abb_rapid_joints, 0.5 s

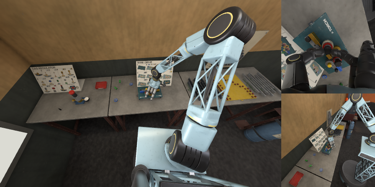R joints 17 43 35 119 -47 33 -100, 611 112 959, 0 0 -100, -89 46 0, 18, tips 0 -23 158, 30 111 168, 0 19 160, -30 115 165. Torso joints 630. Base. Camera 11 208 1769, 56 4 -83, 7 -100 0
MoveAbsJ [17.0,43.4,35.1,118.8,-47.1,32.6,-100.3], vmax, fine, tool0;
g_MoveTo 17.9;
Set_thumb [0.0,-22.6,158.1];
Set_index [30.3,111.5,167.9];
Set_middle [0.0,18.5,160.2];
Set_ring [-30.3,114.9,165.0];
Set_torso [629.8];
Set_base [0.0,0.0,0.0];

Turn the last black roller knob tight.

MoveAbsJ [5.7,39.7,20.9,118.5,-29.8,26.8,-53.6], vmax, fine, tool0;
g_MoveTo 3.1;
Set_thumb [0.0,-9.6,151.1];
Set_index [30.3,106.2,171.1];
Set_middle [0.0,-3.4,148.2];
Set_ring [-30.3,99.2,175.1];
Set_base [0.0,0.1,0.0];
